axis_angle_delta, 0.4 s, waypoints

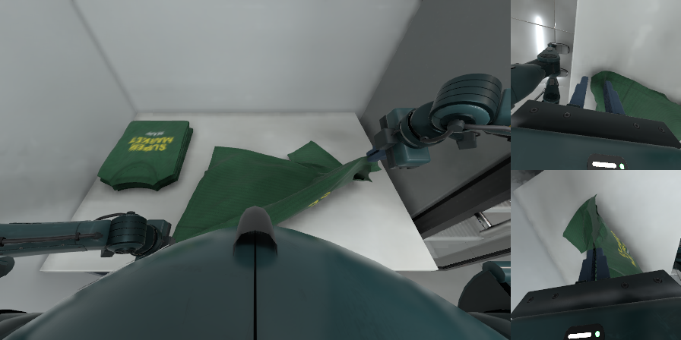R 418 -289 1067, 38 0 -93, -93 0 -38, 4. L 260 250 834, 11 -1 -99, 99 0 11, 29. Base. Head 0 52. Camera 104 0 1413, 61 0 -79, 0 -100 0

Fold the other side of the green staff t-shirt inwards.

right position: 0.0 0.0 0.0; gripper: 0.7
left position: 0.1 1.0 2.8; rotation: -0.01 0.71 -0.71 1.4; gripper: 4.0
base: 0.0 0.0 0.0
head: 0.0 -0.1
